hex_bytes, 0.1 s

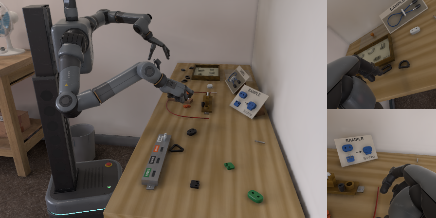R 71 491 1228, 22 84 50, 92 0 -40, 26, tips 17 17 108, 27 75 109, 6 43 75, -13 40 66. L -38 443 1807, 0 100 0, -98 0 -18, 96, tips 17 13 122, 29 -106 123, 6 -107 125, -18 -107 121. Base. Camera 592, -1 40 91, 100 2 0

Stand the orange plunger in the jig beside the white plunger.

87880B86487D7C8728BAD800800800800800800800800800800800800800800800800800800000800800800800800800800800800800800800800800800
